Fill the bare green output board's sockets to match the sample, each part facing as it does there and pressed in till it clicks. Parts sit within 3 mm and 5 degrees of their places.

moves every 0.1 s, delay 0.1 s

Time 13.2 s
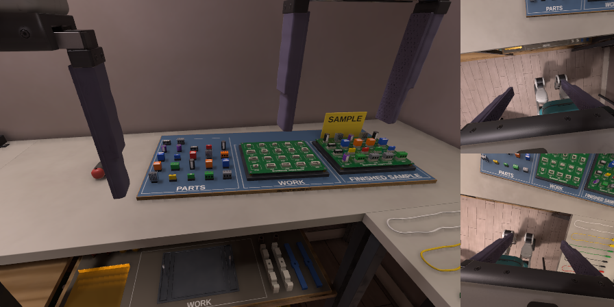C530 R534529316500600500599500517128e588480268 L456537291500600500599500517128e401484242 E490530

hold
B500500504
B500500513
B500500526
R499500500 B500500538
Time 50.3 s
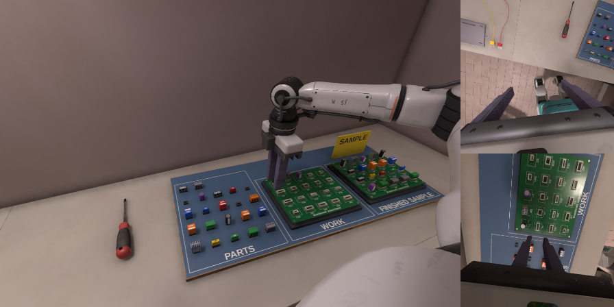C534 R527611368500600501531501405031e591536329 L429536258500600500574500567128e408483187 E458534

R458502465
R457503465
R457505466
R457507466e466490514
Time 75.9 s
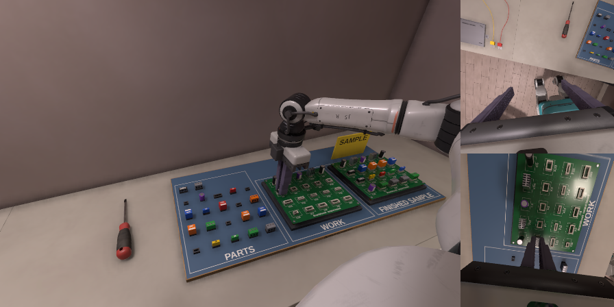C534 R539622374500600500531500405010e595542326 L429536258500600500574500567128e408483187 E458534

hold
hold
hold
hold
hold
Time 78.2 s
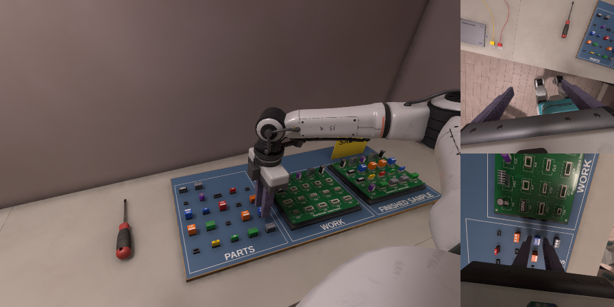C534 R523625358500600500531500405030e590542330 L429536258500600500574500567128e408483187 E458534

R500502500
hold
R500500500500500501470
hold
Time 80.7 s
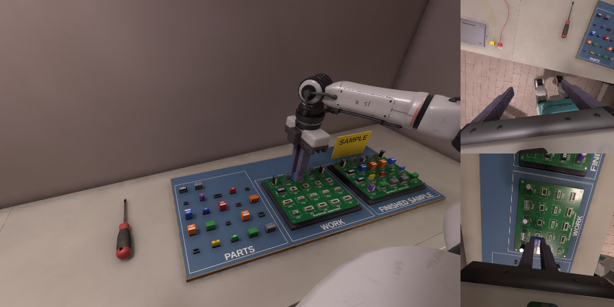C534 R550611378500600500531500405015e600542322 L429536258500600500574500567128e408483187 E458534

R500510499
R500520499
R500519500
R500514500
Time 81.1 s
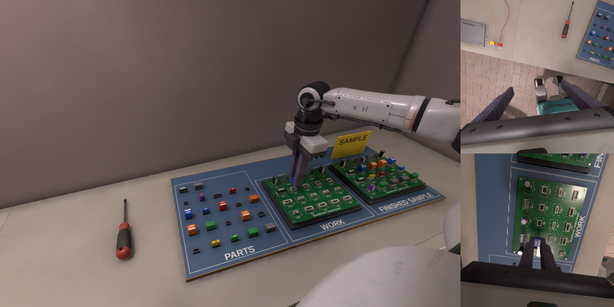C534 R550617378500600500531500405015e600542322 L429536258500600500574500567128e408483187 E458534

R500510500
R500509500
R501512500
R501517500
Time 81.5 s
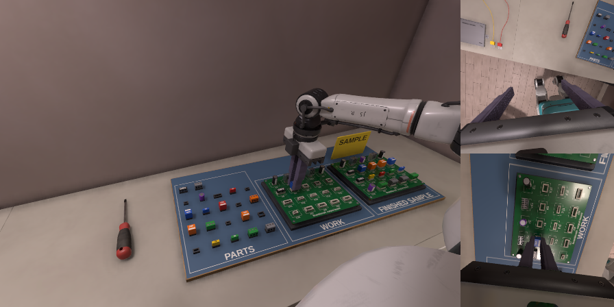C534 R550620378500600501531501405015e600542323 L429536258500600500574500567128e408483188 E458534

R500521500
R499522499
R498522499
R496522498
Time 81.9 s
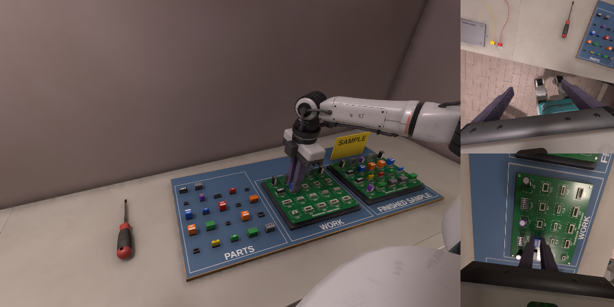C534 R549621379500600501530501405015e599543324 L429536258500600500574500567128e408483188 E458534

R497522499
R499521499
R500513499
R500504499
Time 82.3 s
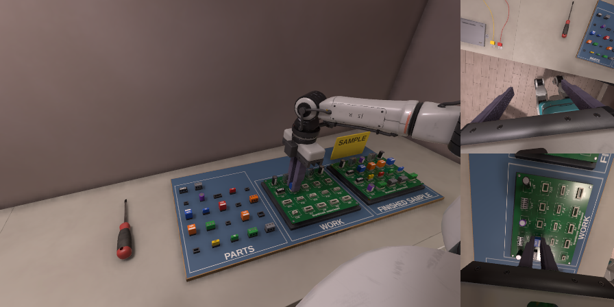C534 R550621379500600501530501405015e599543324 L429536258500600500574500567128e408483188 E458534

R500501500
R499499500
hold
hold
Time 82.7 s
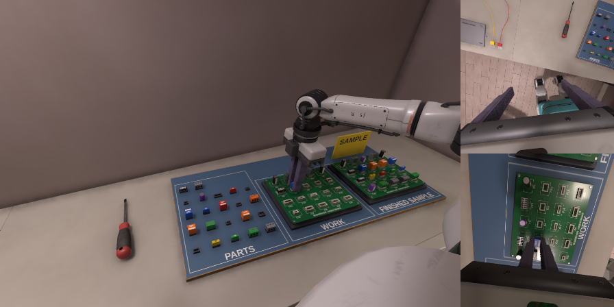C534 R550621378500600500531500405015e600542322 L429536258500600500574500567128e408483187 E458534

R499499500500500500515
hold
hold
hold
hold
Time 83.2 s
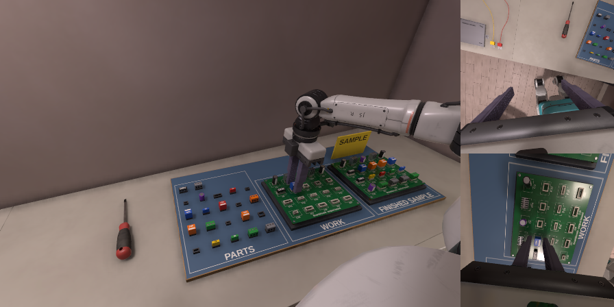C534 R549620378500600500531500405030e600542323 L429536258500600500574500567128e408483187 E458534

R501500500
R501499500
R501492500
R499485499
R495484497
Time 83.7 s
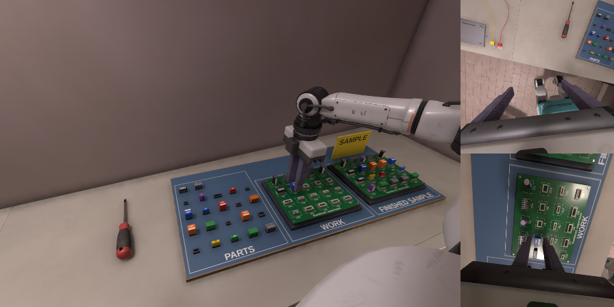C534 R549617378500600500531500405030e600542322 L429536258500600500574500567128e408483187 E458534

R490487494
R481491488
R472494482
R464497478
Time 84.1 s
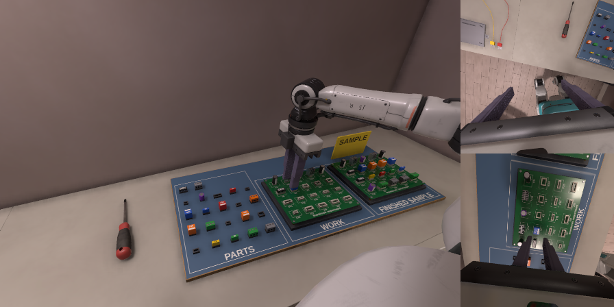C534 R541612373500600500531500405030e598542324 L429536258500600500574500567128e408483187 E458534

R460500475e485494512 Le500500501
R458504474
R458508474
R462514475
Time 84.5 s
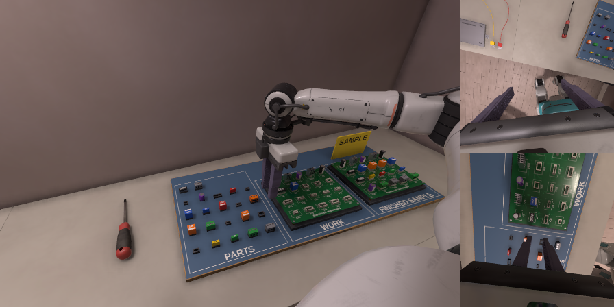C534 R523614361500600500530500405030e591540329 L429536258500600500574500567128e408483187 E458534

R466515479
R474512484
R483508490
R492504495
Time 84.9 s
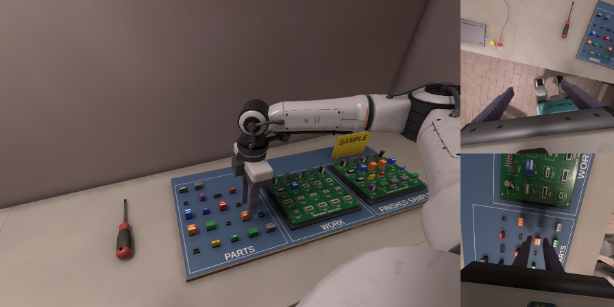C534 R511619354500600500530500405030e583540334 L429536258500600500574500567128e408483187 E458534

hold
R500500500
hold
R500501500
R500508500
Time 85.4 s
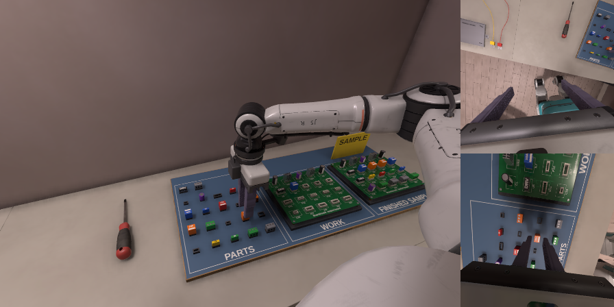C534 R511620354500600500531500405030e583540334 L429536258500600500574500567128e408483187 E458534

R500516501
R500516501
R500512500
R500506500
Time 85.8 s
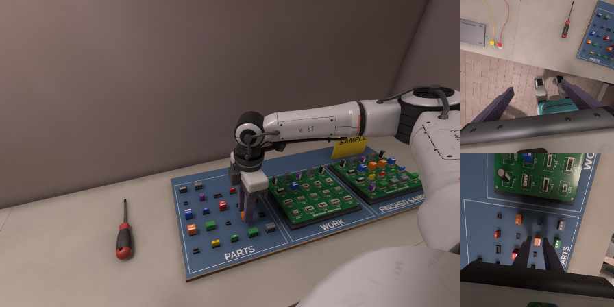C534 R511626354500600500531500405030e582541335 L429536258500600500574500567128e408483187 E458534

hold
hold
R500500500500500500470
hold
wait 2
